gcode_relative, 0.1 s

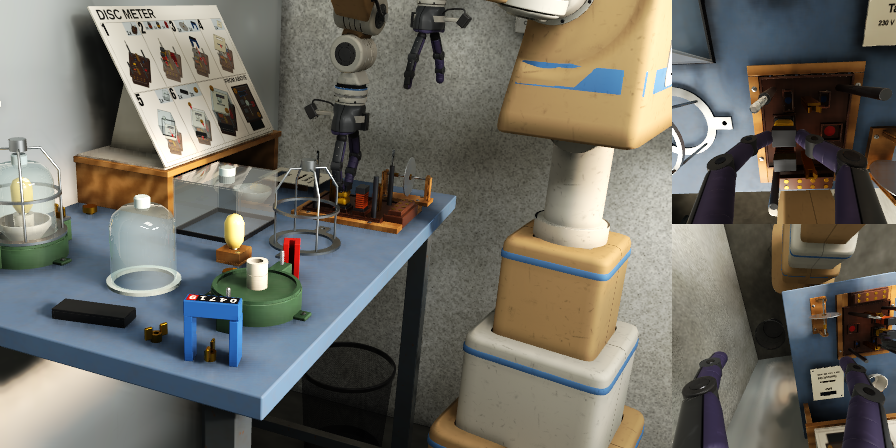R 384 -142 235, 0 0 -100, 0 100 0, 126, tips 0 -74 146, 0 74 147. L 389 141 66, 1 0 -100, 21 -98 0, 23, tips 0 20 145, 0 -19 146. Base. Camera -308 1256 413, 51 -80 -31, -83 -55 5

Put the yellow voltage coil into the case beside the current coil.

T2 G91 G1 X0.0 Y0.0 Z0.0 A0.0 B0.0 C0.0 S25.0
T2 M100 (thumb) 0.0 2.2 1.1
T2 M100 (index) 0.0 -3.1 0.1
